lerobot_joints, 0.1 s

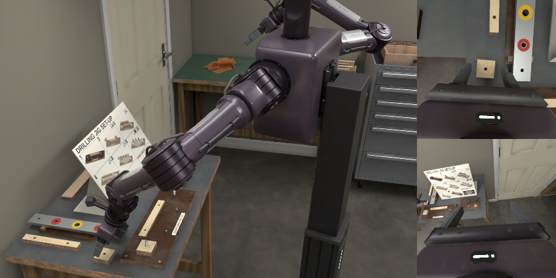R joints 96 128 -61 134 -65 27 -81, 362 -412 516, 72 24 -66, 26 -96 -7, 110. L joints 43 71 -83 92 -27 -25 -72, 479 415 58, 42 9 -90, 21 -98 0, 68. Torso joints 919. Base. Camera -294 1147 968, 42 -77 -47, -88 -47 -1
{"right_j1.pos": 96.0, "right_j2.pos": 127.8, "right_j3.pos": -60.6, "right_j4.pos": 133.6, "right_j5.pos": -65.2, "right_j6.pos": 26.9, "right_j7.pos": -80.8, "right_grip.pos": 100, "left_j1.pos": 42.9, "left_j2.pos": 71.2, "left_j3.pos": -82.7, "left_j4.pos": 91.8, "left_j5.pos": -26.7, "left_j6.pos": -24.7, "left_j7.pos": -72.3, "left_grip.pos": 62, "t1.pos": 918.7, "forward.pos": 0.0, "left.pos": 0.0, "turn_left.pos": 0.0}

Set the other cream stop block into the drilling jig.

{"right_j1.pos": 96.0, "right_j2.pos": 127.8, "right_j3.pos": -60.6, "right_j4.pos": 133.6, "right_j5.pos": -65.2, "right_j6.pos": 26.9, "right_j7.pos": -80.8, "right_grip.pos": 100, "left_j1.pos": 42.7, "left_j2.pos": 70.7, "left_j3.pos": -82.8, "left_j4.pos": 91.1, "left_j5.pos": -26.3, "left_j6.pos": -24.5, "left_j7.pos": -72.5, "left_grip.pos": 62, "t1.pos": 918.7, "forward.pos": 0.1, "left.pos": 0.1, "turn_left.pos": 0.0}
